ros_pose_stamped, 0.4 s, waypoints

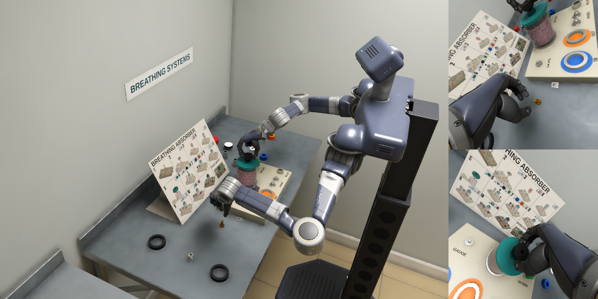R 484 41 1019, 0 1 -100, 100 2 0, 36, tips 14 20 124, 24 70 126, 6 70 126, -10 41 57, -22 41 52. L 461 317 928, 0 0 -100, -64 77 0, 20, tips 15 -30 124, 24 -64 125, 6 -64 125, -10 -40 66, -21 -39 59. Base. Camera 22 1275 1928, 35 -75 -56, -90 -44 3
right_pose: {position: {x: 0.4844, y: 0.0405, z: 1.0185}, orientation: {x: -0.700, y: -0.714, z: -0.002, w: 0.002}}
right_gripper: {position: 0.0356}
right_thumb: {thumb_x: 0.0143, thumb_y: 0.0198, thumb_z: 0.1243}
right_index: {index_x: 0.0241, index_y: 0.0705, index_z: 0.1256}
right_middle: {middle_x: 0.0061, middle_y: 0.0704, middle_z: 0.1257}
right_ring: {ring_x: -0.0098, ring_y: 0.0409, ring_z: 0.0570}
right_little: {little_x: -0.0215, little_y: 0.0405, little_z: 0.0520}
left_pose: {position: {x: 0.4611, y: 0.3169, z: 0.9281}, orientation: {x: 0.342, y: -0.940, z: 0.000, w: 0.001}}
left_gripper: {position: 0.0195}
left_thumb: {thumb_x: 0.0148, thumb_y: -0.0297, thumb_z: 0.1242}
left_index: {index_x: 0.0239, index_y: -0.0643, index_z: 0.1251}
left_middle: {middle_x: 0.0063, middle_y: -0.0642, middle_z: 0.1251}
left_ring: {ring_x: -0.0099, ring_y: -0.0401, ring_z: 0.0660}
left_little: {little_x: -0.0213, little_y: -0.0392, little_z: 0.0594}
base: {forward: 0.0000, left: 0.0000, turn_left: 0.000}

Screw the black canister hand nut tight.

right_pose: {position: {x: 0.4827, y: 0.0419, z: 1.0183}, orientation: {x: -0.766, y: -0.643, z: -0.001, w: 0.001}}
right_gripper: {position: 0.0457}
right_thumb: {thumb_x: 0.0141, thumb_y: 0.0158, thumb_z: 0.1243}
right_index: {index_x: 0.0236, index_y: 0.0775, index_z: 0.1258}
right_middle: {middle_x: 0.0061, middle_y: 0.0767, middle_z: 0.1255}
right_ring: {ring_x: -0.0098, ring_y: 0.0409, ring_z: 0.0595}
right_little: {little_x: -0.0217, little_y: 0.0406, little_z: 0.0541}
left_pose: {position: {x: 0.4609, y: 0.3174, z: 0.9282}, orientation: {x: 0.342, y: -0.940, z: 0.000, w: 0.000}}
left_thumb: {thumb_x: 0.0148, thumb_y: -0.0295, thumb_z: 0.1242}
left_index: {index_x: 0.0239, index_y: -0.0645, index_z: 0.1251}
left_middle: {middle_x: 0.0063, middle_y: -0.0644, middle_z: 0.1252}
left_ring: {ring_x: -0.0099, ring_y: -0.0400, ring_z: 0.0661}
left_little: {little_x: -0.0211, little_y: -0.0392, little_z: 0.0600}
base: {forward: -0.0002, left: 0.0001, turn_left: 0.000}
